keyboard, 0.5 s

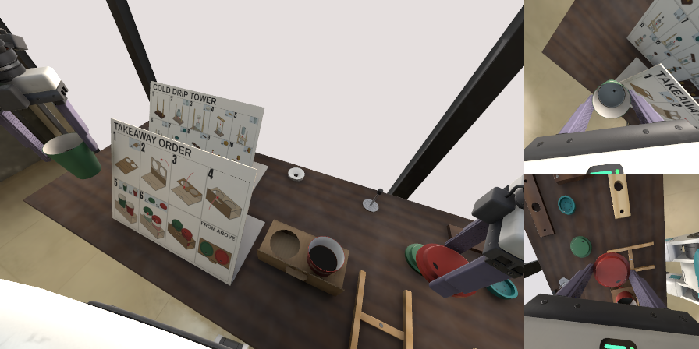R 317 353 122, 0 100 0, -71 0 -71, 86. L -447 300 363, -1 100 1, 91 0 42, 79. Base. Camera 541, 0 73 69, 100 0 0

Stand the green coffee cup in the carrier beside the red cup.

R> x13 L> d91 r33 s71 e3 x4
